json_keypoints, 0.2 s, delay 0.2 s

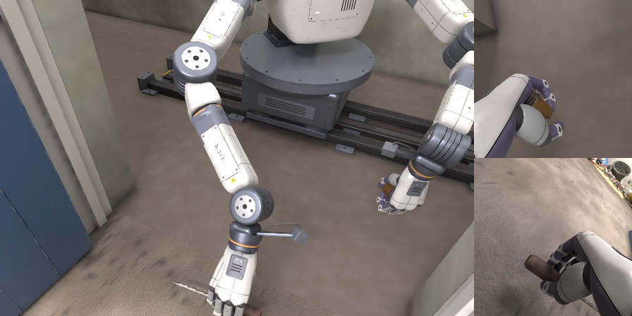R 692 -449 62, 5 -5 -100, 82 -57 7, 20, tips 15 27 125, 20 62 126, 4 62 125, -12 60 122, -28 59 109. L 531 -17 110, -69 9 -71, -67 30 68, 11, tips 14 -29 123, 22 -52 99, 3 -58 116, -12 -51 94, -20 -32 80. Base. Camera 977 -542 746, -71 22 -67, 29 96 1
{"right": {"points": [685.3, -443.0, 181.3, 675.5, -437.4, 60.2, 708.0, -460.3, 63.1], "thumb": [15.3, 27.3, 124.6], "index": [20.4, 62.1, 125.6], "middle": [4.4, 62.2, 125.1], "ring": [-12.3, 59.9, 121.6], "little": [-28.0, 58.9, 109.1]}, "left": {"points": [614.6, -27.7, 195.9, 521.2, -12.2, 120.6, 541.6, -21.3, 99.6], "thumb": [13.9, -29.1, 123.1], "index": [21.9, -52.0, 99.1], "middle": [3.2, -57.6, 116.3], "ring": [-11.6, -50.6, 94.0], "little": [-20.1, -32.0, 80.0]}, "base": [0.0, 0.0, 0.000]}

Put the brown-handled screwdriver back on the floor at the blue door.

{"right": {"points": [686.3, -449.0, 153.4, 683.6, -448.8, 32.8, 703.7, -463.8, 34.9], "thumb": [15.4, 50.7, 116.4], "index": [20.0, 47.4, 120.6], "middle": [3.9, 57.7, 122.9], "ring": [-11.8, 55.2, 119.8], "little": [-27.9, 58.8, 109.1]}, "left": {"points": [614.6, -27.7, 196.3, 524.9, -13.8, 117.3, 538.2, -19.7, 103.6], "thumb": [11.9, -34.1, 122.3], "index": [21.7, -51.5, 98.2], "middle": [3.3, -56.6, 116.0], "ring": [-11.3, -47.7, 90.8], "little": [-17.2, -33.2, 80.8]}}
